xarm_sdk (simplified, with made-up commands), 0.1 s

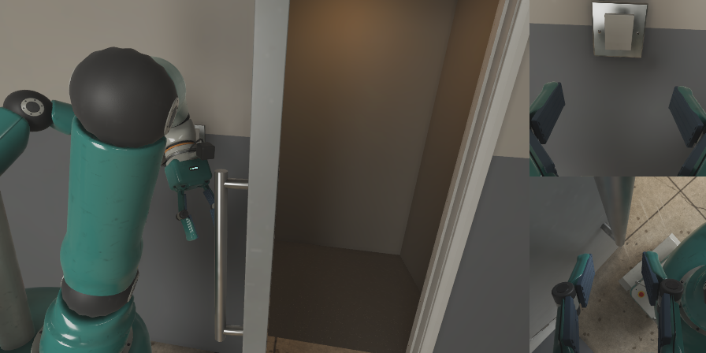R 163 -338 1145, -35 -42 -84, -77 64 0, 46. L 696 -49 1174, 100 0 1, 0 -100 0, 96. Camera -288 -503 1400, 94 12 -30, 15 -99 5
right.set_servo_cartesian([163.1, -337.6, 1144.9, -179.8, -33.1, -130.0])
right.set_gripper_position(410)
left.set_servo_cartesian([696.2, -49.4, 1174.1, -29.1, -89.6, -150.7])
left.set_gripper_position(846)

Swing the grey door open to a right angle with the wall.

right.set_servo_cartesian([181.1, -316.9, 1146.8, -179.7, -25.6, -130.1])
right.set_gripper_position(760)
left.set_servo_cartesian([696.2, -49.4, 1174.1, -30.2, -89.6, -149.6])
